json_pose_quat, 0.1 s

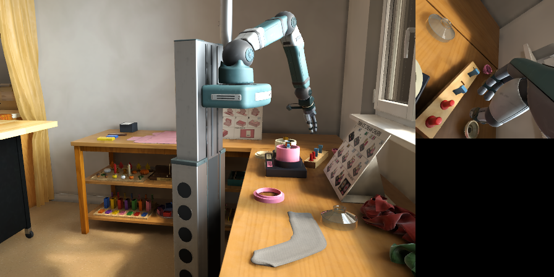R 253 600 943, 22 2 -98, 4 100 3, 26, tips 15 27 124, 21 67 125, 4 67 125. Base. Camera 497 -1148 1224, -43 88 -19, 90 44 -1
{"arm": {"position": [0.253, 0.600, 0.943], "rotation": [0.109, 0.024, 0.994, 0.013], "gripper": 0.026, "thumb": [0.015, 0.027, 0.124], "index": [0.021, 0.067, 0.125], "middle": [0.004, 0.067, 0.125]}, "base": [0.000, 0.000, 0.000]}

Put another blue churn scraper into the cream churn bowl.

{"arm": {"position": [0.252, 0.600, 0.943], "rotation": [0.110, 0.025, 0.993, 0.013], "index": [0.021, 0.067, 0.126], "middle": [0.004, 0.068, 0.125]}, "base": [0.021, 0.001, 0.065]}
